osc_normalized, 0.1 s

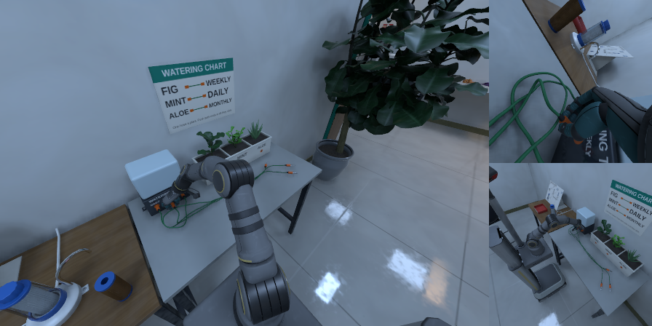R 569 54 54, 28 -3 -96, 11 99 0, 10, tips 12 27 104, 18 48 105, 3 50 105. Base. Camera 5 103 688, 59 -50 -63, -65 -76 0

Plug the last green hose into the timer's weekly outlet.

[0.013, 0.000, 0.001, 0.000, 0.000, 0.000, 1.00, 0.000, 0.000, 0.000, 0.000, 0.000, 0.000, 0.000, 0.000, 0.000, 0.000, 0.000, 0.000]
